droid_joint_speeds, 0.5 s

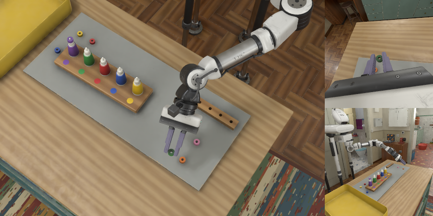R joints -40 96 97 89 128 50 -62, 974 -53 105, 78 -8 -63, -9 -100 1, 19. Torso joints 596. Camera 1439 16 1319, -44 -10 -90, -24 97 1

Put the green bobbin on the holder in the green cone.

[0.05, 0.08, -0.08, 0.48, 0.06, 0.18, -0.18, 1.00, 0.001]
